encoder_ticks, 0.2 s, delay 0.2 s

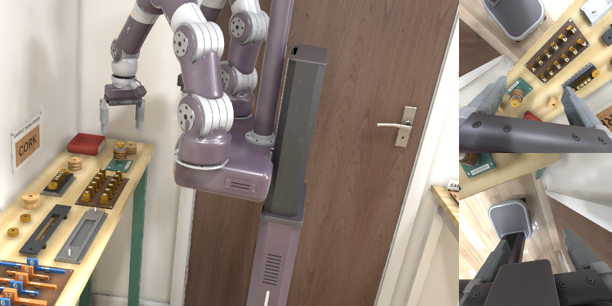R joints 35 -11 27 140 1 23 -36, 217 -298 1008, 1 0 -100, 0 -100 0, 94. L joints -39 19 20 102 0 38 -9, 353 -51 1005, 1 -1 -100, 74 67 0, 94. Torso joints 744. Base. Camera -162 1267 1529, 13 -92 -38, -97 -19 12
2447,1920,2358,3643,2055,2311,1643,94,1601,2263,2280,3208,2049,2483,1948,94,744,0,0,2048

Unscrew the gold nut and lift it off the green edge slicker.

2447,1920,2358,3643,2055,2311,1642,94,1577,2336,2272,3136,2048,2491,1951,49,744,0,0,2048
